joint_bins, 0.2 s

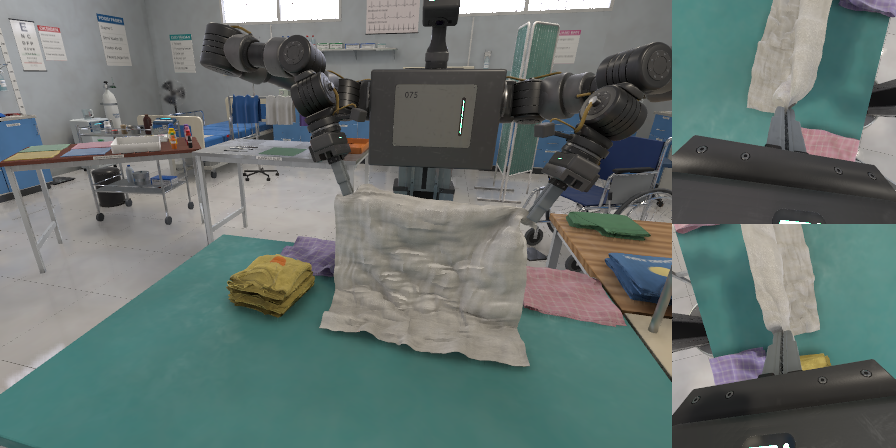R joints 117 45 -107 125 -57 11 89, 477 -183 1047, 17 38 -91, 99 -10 13, 2. L joints 108 45 -101 113 -58 16 69, 517 184 1029, 10 -46 -88, -99 5 -13, 2. Torso joints 718. Base. Camera 1242 -55 1277, -91 -18 -37, -19 98 0

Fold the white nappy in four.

126 129 123 142 132 123 138 0 124 132 127 141 128 125 136 0 128 128 128 128
